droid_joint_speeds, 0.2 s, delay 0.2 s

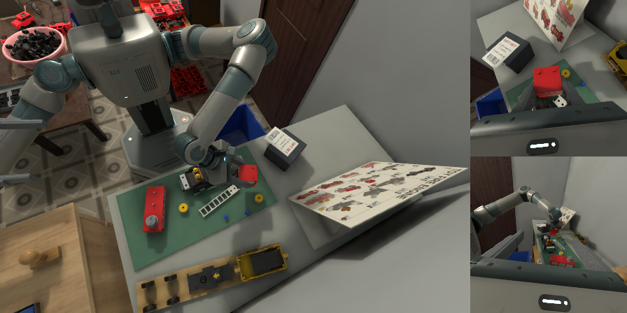R joints 48 54 11 120 -57 75 -8, 464 -269 1094, 30 94 -13, 95 -31 -3, 128. L joints 123 16 -121 93 -90 97 130, 684 209 887, 30 59 -75, 89 -45 0, 58. Torso joints 447. Base. Camera 866 8 1556, -36 27 -90, 46 88 8

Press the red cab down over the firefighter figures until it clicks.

[0.00, 0.00, 0.00, 0.00, 0.00, 0.00, 0.00, 0.00, 0.10, 0.17, 0.10, 0.38, -0.24, -0.23, -0.39, 0.63, 0.000, 0.000, 0.000, 0.00]
